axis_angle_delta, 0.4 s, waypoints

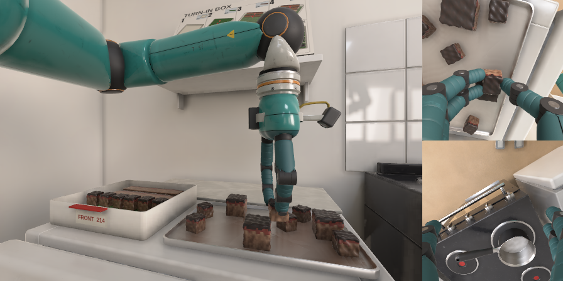R 390 -205 1168, 0 0 -100, 0 100 0, 126, tips 0 -75 146, 12 74 147, -12 74 147. L 441 212 923, 1 -1 -100, -78 -62 0, 19, tips 0 18 145, 12 -17 146, -12 -18 146. Base. Head 46 0. Camera 162 64 1007, 70 72 0, 72 -70 0

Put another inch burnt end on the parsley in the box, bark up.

right position: 0.0 0.0 0.0; rotation: -0.81 -0.58 -0.02 0.1
left position: -6.9 12.7 0.7; rotation: 0.05 0.00 -1.00 4.2; gripper: 1.6; thumb: 0.0 -0.1 0.0; index: 0.0 0.1 0.0; middle: 0.0 0.1 0.0
head: 0.0 0.1
